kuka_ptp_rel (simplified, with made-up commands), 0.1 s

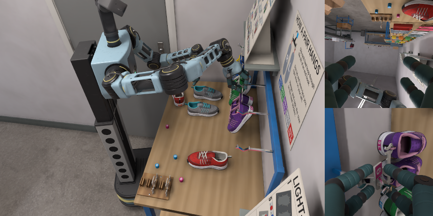R joints 108 28 -106 82 75 -79 -108, 635 -168 1130, 48 -22 -85, -83 22 -52, 14, tips 19 -15 131, 19 15 131, -19 15 131, -19 -15 131. L joints 24 18 -20 95 101 -99 -156, 391 23 1057, -42 -87 -28, 91 -41 -8, 68, tips 18 43 131, 19 -42 131, -19 -42 131, -19 42 131. Torso joints 773. Base. Camera 317 -1035 1835, -6 74 -67, 99 -3 -12

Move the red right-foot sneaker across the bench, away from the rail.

R: GRIP(13.2)
